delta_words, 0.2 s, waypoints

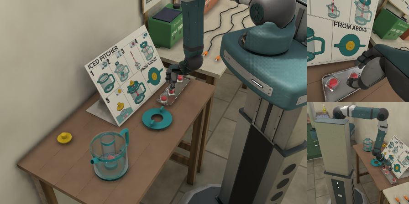R 77 904 1171, -24 97 -4, -18 0 98, 42, tips 15 18 124, 21 75 126, 4 75 125. Base. Camera 974, 0 65 76, 100 0 0

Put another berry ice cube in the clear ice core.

R right 9 down 8 away 14 cw 3 tipleft 1 open 1t500500500i500500500m500500500 B500500500
